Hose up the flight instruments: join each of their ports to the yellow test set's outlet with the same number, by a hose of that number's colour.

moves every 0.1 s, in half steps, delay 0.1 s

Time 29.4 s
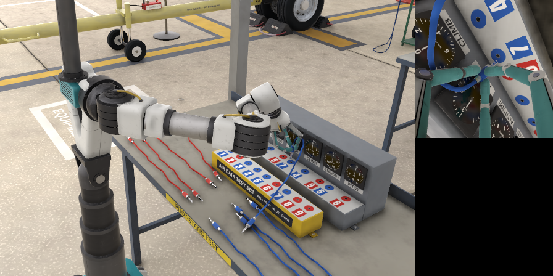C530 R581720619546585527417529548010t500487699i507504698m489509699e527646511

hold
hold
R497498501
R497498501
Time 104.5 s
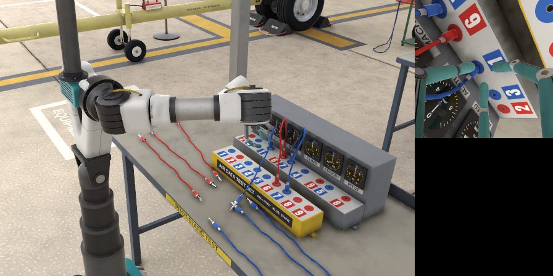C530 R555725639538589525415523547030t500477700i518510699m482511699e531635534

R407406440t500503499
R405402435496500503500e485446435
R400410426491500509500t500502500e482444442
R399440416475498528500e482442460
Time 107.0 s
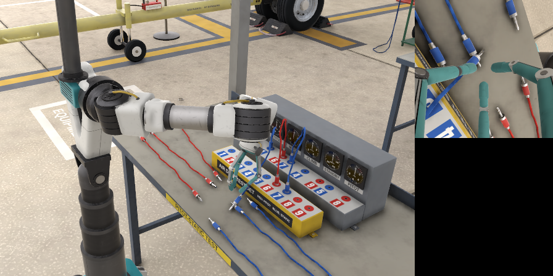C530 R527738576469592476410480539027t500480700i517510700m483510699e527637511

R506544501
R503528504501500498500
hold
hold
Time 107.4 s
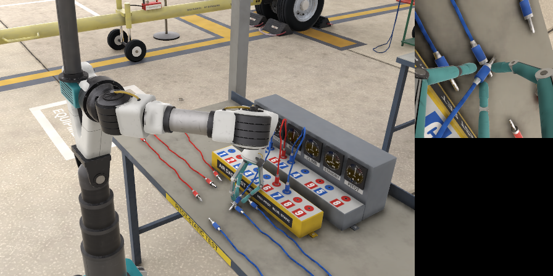C530 R529747574471593477410482540027t500480700i517510700m483510699e527641511

hold
hold
Rt500506500i495498500m504498500
hold
Rt500506500i495498500m504498500
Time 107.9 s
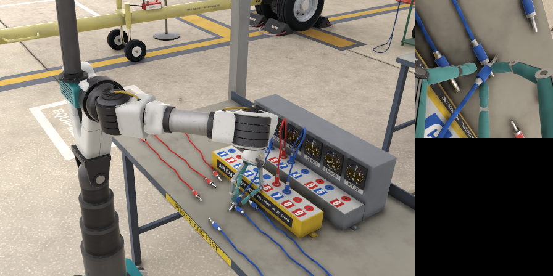C530 R529747574471593477410482540025t500482700i516509700m483509699e527641510

Rt500506500i496497500m504498500
Ri500499500m504498500
Rt500503499i496497499m503498499
Rt500506497i491494496m508494496
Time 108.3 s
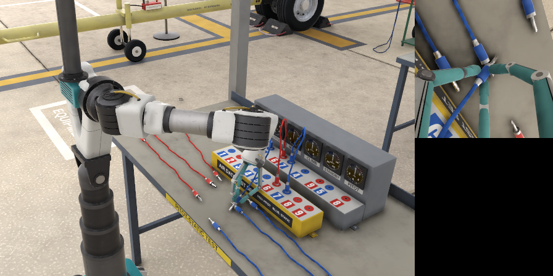C530 R529747574471593477410482540016t500488700i513508700m487508700e527641510

Rt500507497i489493496m509494496
Rt500506498i492495497m507495497
Rm506496498
hold
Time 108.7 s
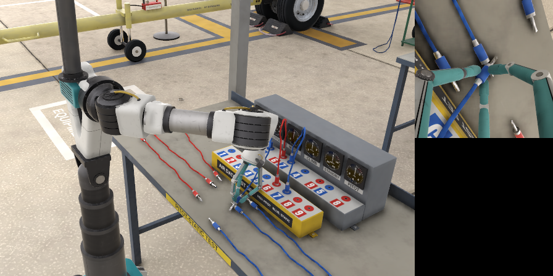C530 R529747574471593477410482540014t500488700i512507699m488507699e527641510

hold
R497462501t500509496i488493495m511493495
R496426509t500510496i487492495m513492495
R489398541500502500500t500510496e502456514
R476394580498504499500i491495497m512491495e508450551
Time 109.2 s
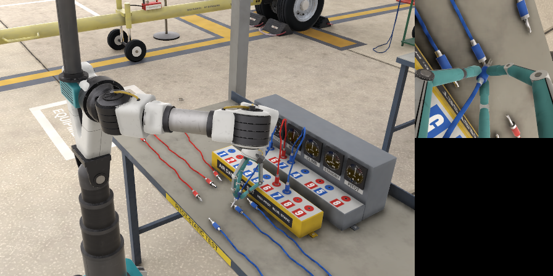C530 R529740575471593477410482540011t500489699i509506698m488508699e527639509

R466408624498504499500e516454593
R458426649499506497500e517464618
R450438658507506486500e511468608
R446444659520506468500t500510497i490494496m513489494e503462584
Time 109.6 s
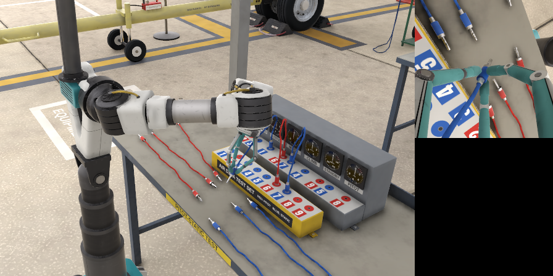C530 R524725598473594478411484543011t500489699i509506699m488508699e530630527

R446450645540506442500t500512496i488493495m515488493e496458540
R449458629555504420500t500513495i486492494m517487492e495464511
R460468616565502414500t500514495i485492494e494468508
R470478610567500415500i486492494
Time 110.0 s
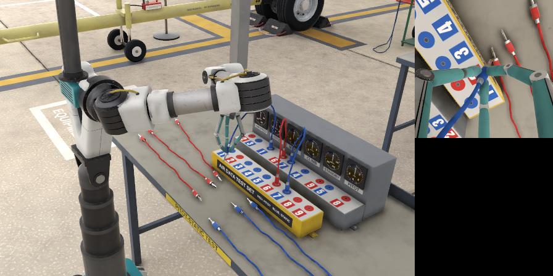C530 R520720619505600497410506544011t500489699i508506698m488507699e529625533

R491496600556498432500m518486492
R514518585541498453500
R524524559525498472500
R521518530i488492495m517487493
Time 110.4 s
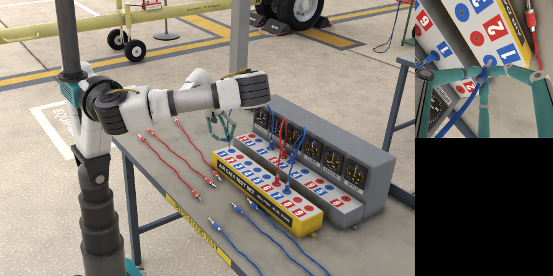C530 R523720638542587526416526548010t500489699i508506698m488507699e530628541

Rt500511496i489493496m515488493
Rt500509497i492495497m512489494
hold
R497498501
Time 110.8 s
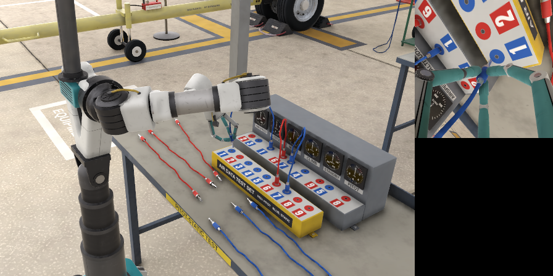C530 R524721639544585528417527549011t500489699i508506698m488507699e530630541

hold
R497498501499500502500
R502502501497500510500
R505506503495500520500
R510508503492500525500
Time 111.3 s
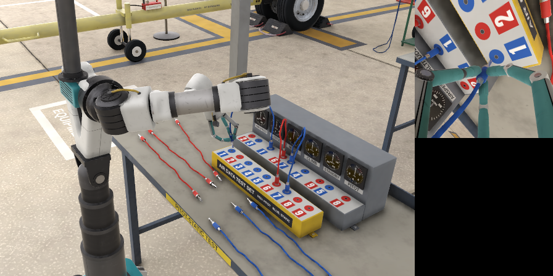C530 R524721639541587528416525548011t500489699i508506698m487507699e530629540

R509508504491500527500t499510497i493495497
R505506503494498521500e498492490
hold
hold
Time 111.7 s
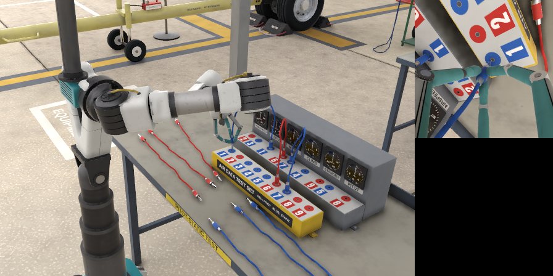C530 R525723640530592524413515547011t500489699i508506698m488506699e530628539

R496498498500500500500
hold
Rt499510497i494495498m513490494
R497500501
R498504504
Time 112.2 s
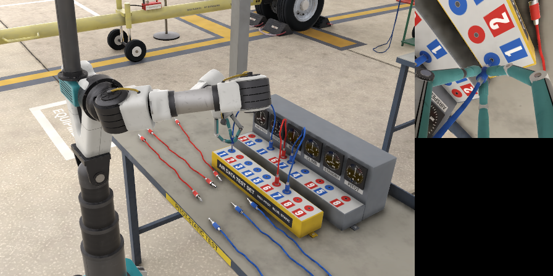C530 R525723639528593524413514547011t500489699i509506699m488506699e530628539

R499508506
R499510506
R499508506t499511496m513489494
R497508501
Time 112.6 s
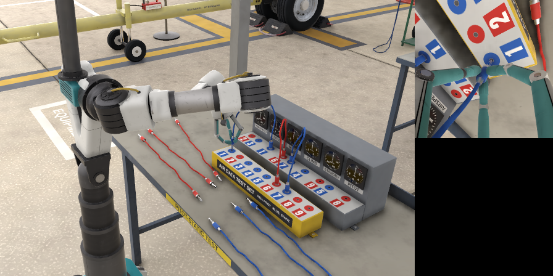C530 R525724640528593524413514547011t500488699i509506699m488506699e530629539

R497506501
R496506498
R497506501
hold
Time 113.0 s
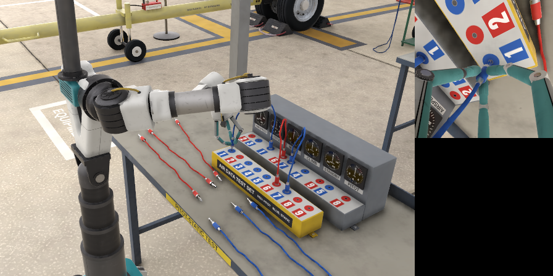C530 R525726640528593524413514547011t500488699i509506699m488506699e530630540

hold
Rt499512496i492495497m515488493
Rt499514495i490493496m517486492
Rt499515494i488492495m518485491
Rt499518493i485490493m521483489
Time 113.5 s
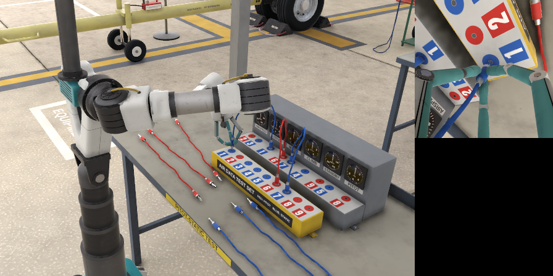C530 R525726640528593524413514547011t500489699i509505699m488506699e530630540

R496502500t499522491i479487490m526480486
R496504500t499522491i479487490m527480485
R496508500t499522491m528480485
R496514503t499522491
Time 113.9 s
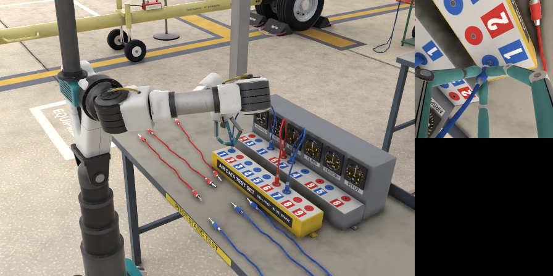C530 R525727640528593524413514547010t500489698i508505698m488506698e530630540

R496518503t499522492
R497522501t499522491
R499518502t499522491i480487491
R499518502t499522491
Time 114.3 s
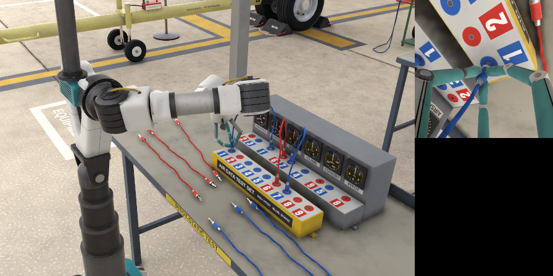C530 R525729640528593524413514547010t500489698i508505698m488506698e530631540

R499518502t499522491i481487491
Rt499522491
Rt499522492
Rt499522492i482488492
Rt499522491
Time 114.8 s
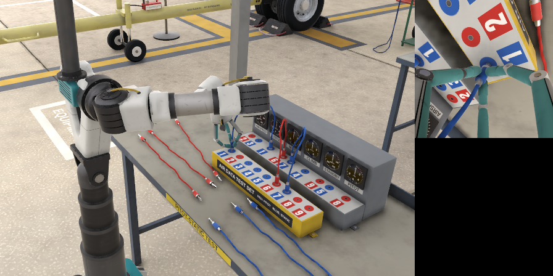C530 R525729640528593525413514547010t500489698i508505697m488506698e530632541

Rt499522491
R501510503496500504500t499511497i491494497m514490494
R503502504491500509500t500500501i499500500m500500501
R504492506485500513500t500499500i501500500m499500500
R505478507481500515500t500499500i502501500m499501500e493462523
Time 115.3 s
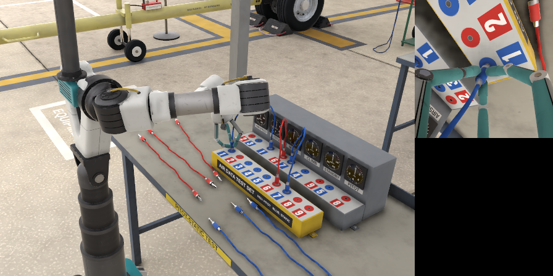C530 R525730640526594522413513547012t500488699i508506698m486506699e530632541

R505464509481500515500t500498499m499501499
R503456508481500515500i500500499
R499460506485500513500i499499499m499500500
R498472504m500499500
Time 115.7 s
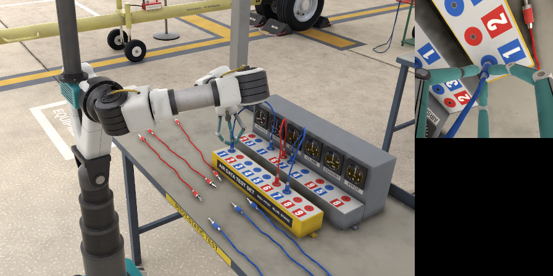C530 R526724641516598511411510546017t500486698i511507698m485507698e529624547

Rt500499500i501500500
R497494501499500502500t500498501i503501501m500501501
Rt500497501i504502502
Rm499502501
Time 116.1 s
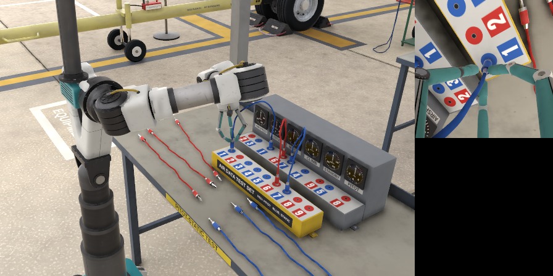C530 R526723641514599509411509545020t500484699i513508698m485508699e529624548

Rt500496501i505503501m497503500
Rt500496500m496503500
Rt500496500i504502500
Rt500498500
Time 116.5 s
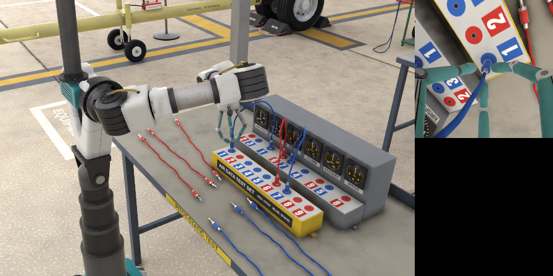C530 R526723641514599509411508545030t500478699i518511699m481511699e529624548

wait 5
R497492501
R496488500
R497484501
R496484500
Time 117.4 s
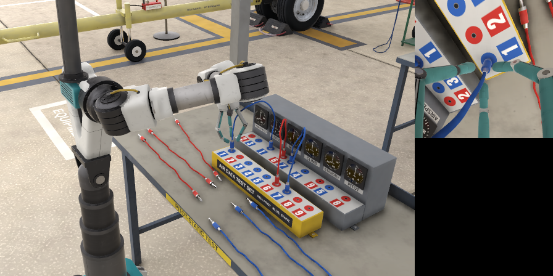C530 R526722641514599510411508545031t500478699i519511699m481511699e528623547

R497488501
hold
hold
hold
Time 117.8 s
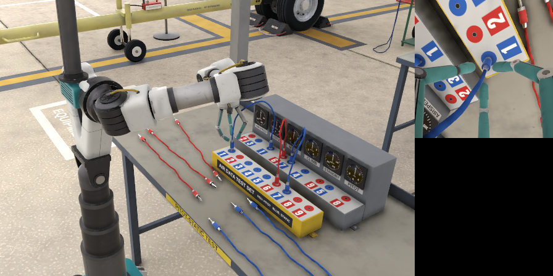C530 R526720641514599510411508545031t500478699i519511699m481511699e528622547

Rt500502500i498499500m502499500
Ri497498499m503498499
Rt500508498i489494497m511494497
Rt500501500i499500500m501500500
Rt500507498i493496498m507496498
Rt500498501i504502502m496502502
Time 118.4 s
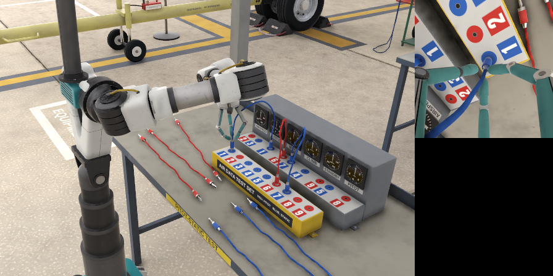C530 R526720641514599510411508545016t500484698i512507698m488507698e528622547

hold
R497504501
R497508501
R498514499
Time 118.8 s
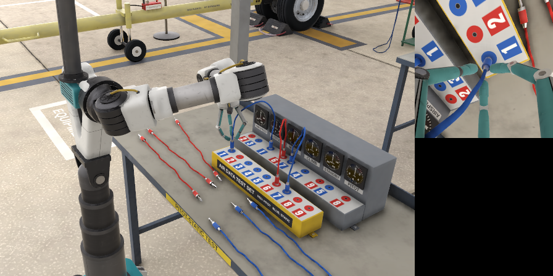C530 R525720641514599510411508545023t500482699i515509699m485509699e528623547

R498512499
R496508500
hold
R496500500
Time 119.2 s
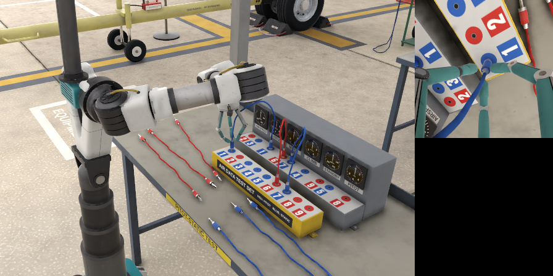C530 R526723641514599509411508545023t500482699i515509699m484509699e529624547

hold
hold
R497496501t500504500i496498500m504498500
hold
Rt500504500i496498500m504498500
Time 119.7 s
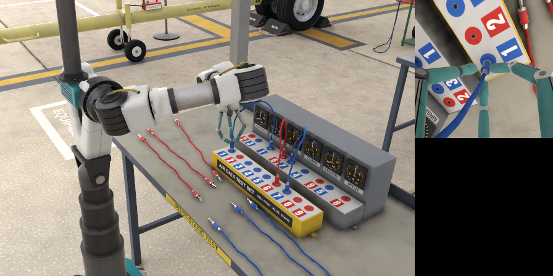C530 R525723641514599509411508545019t500484699i514508700m486508700e529624547

Rt500504500i496497500m504497500
Rt500504500i496497500m504497500
Rt500504500i496497500m504497500
Rt500504500i495498500m505498500
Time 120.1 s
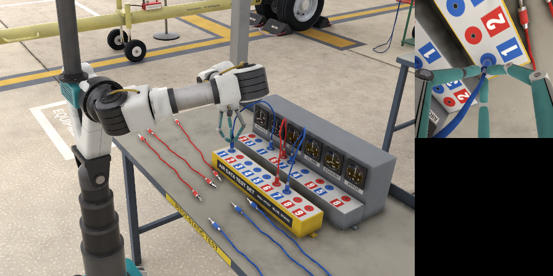C530 R525723641514599509411508545009t500489699i509505700m491505700e529624547

Rt500504500i499500500m505498500
R497504501t500505498i492496497m507496497
R497512501t500517493i476487489m523487489
R497522501t500524489i468482483m530483483
R498532499t500526488i466480481m534481481
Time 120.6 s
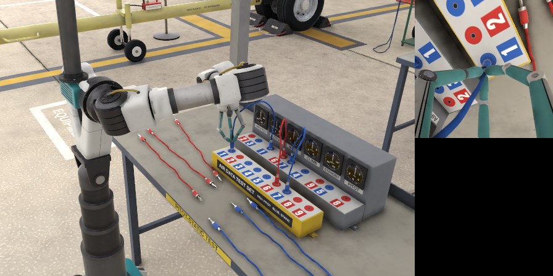C530 R525723641514598510411509545003t500492699i507504700m493503699e529624548

R498544499t500529486i463478478m537479478e503518508
R498552499t500532485i460477476m540477476e504524504
R500542500e504518502
R498534499
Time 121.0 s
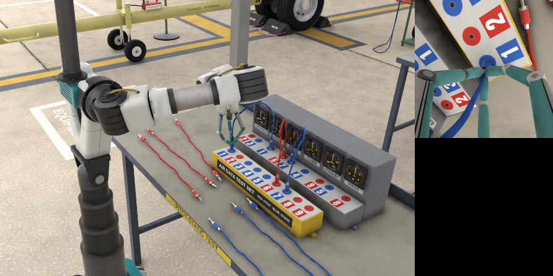C530 R525726641515598510411509545003t500492698i507504698m494503699e529626548

R500524500
R500512500
R500510500
hold
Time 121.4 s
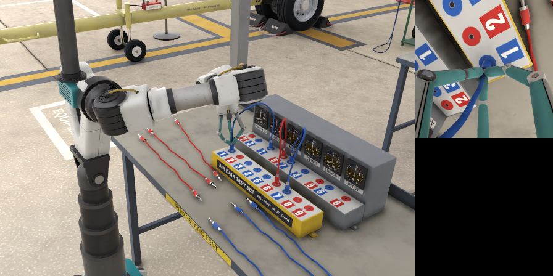C530 R525726641515598510411509545002t500492698i506504698m493502699e529626549

hold
hold
R497506501t500528488i464479480m536480479
R497502501t500512495i482489491m519491490
R497498501t500495500i503501499m498503498
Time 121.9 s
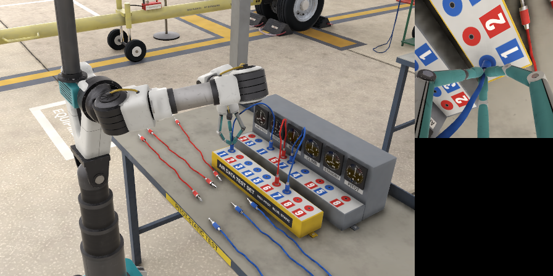C530 R525726641514598510411509545002t500492698i506504698m493502699e529625548

R496492500t500488501i511506501m490507500
R487480494t500487502i512507502m488509501
R474466485499500502500
R450462466t500498501i503501501m497502501
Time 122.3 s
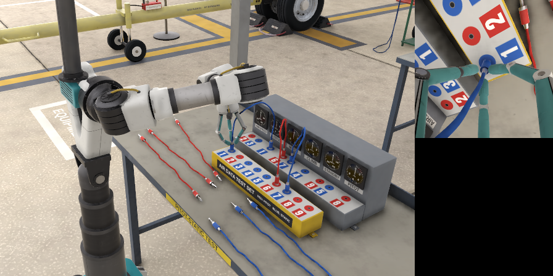C530 R525725641514599509411508545023t500482699i515509699m485508699e529625548

R433466451498500504500t500501500i499499500e498476463
R432472426503508508500
R446478402508522515500m501499500
R481486377520542528500
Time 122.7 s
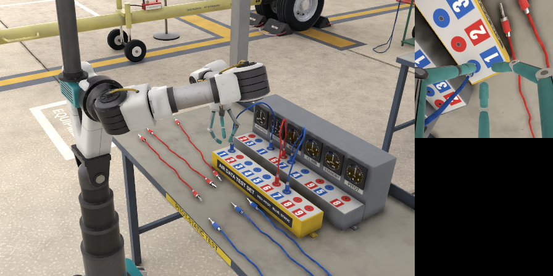C530 R515720632512599510412506547028t500480700i517510700m482510700e529621537

R516490360529560537500
R555496353534574548500e446564243
R579502354533580554500e421568258
R588506354530582562500e404570285
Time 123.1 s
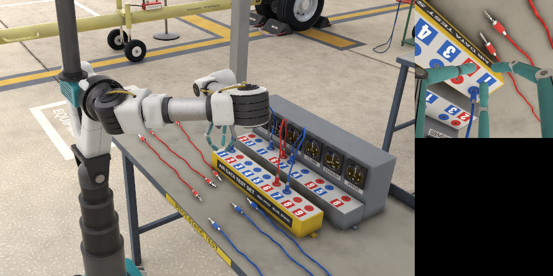C530 R516718613499598522429484569027t500480700i517510700m483510700e525628508

R585512350525580566500e392566317
R573514344520576568500
R561518341516572571500
R550530344513566573500
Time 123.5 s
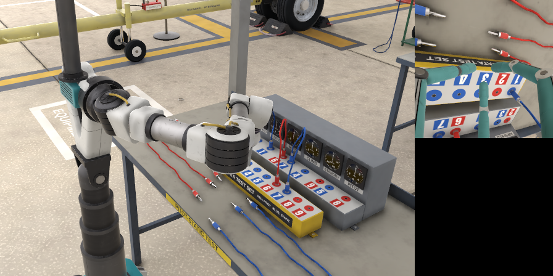C530 R529720590479588542478454586027t500480700i517510700m483510700e509638476

R542546351508560573500
R534572376506550570500
R527594404503542562500
R519604434500532549500
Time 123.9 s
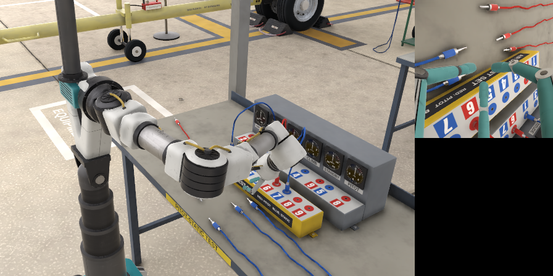C530 R535726566464573558529449581027t500480700i517510700m483510700e497644464

R513598455498524539500
R506568474499514524500
hold
R497510496
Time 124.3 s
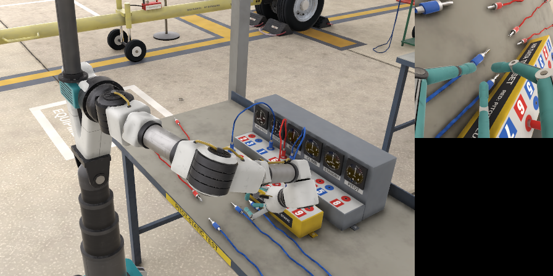C530 R538741557456562565553459574027t500480700i517510700m483510700e503646469

hold
R496498500498500499500
R497498501
hold
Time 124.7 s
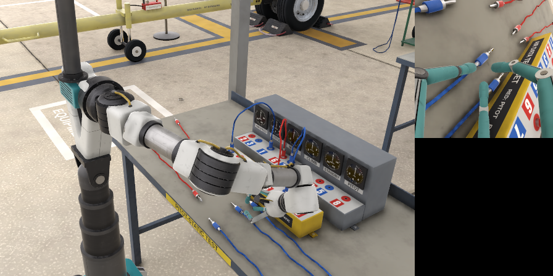C530 R538743556456561566555460574027t500480700i517510700m483510700e504646470

R488500510
R471510526498500499500
R457520541
R454528544498502499500
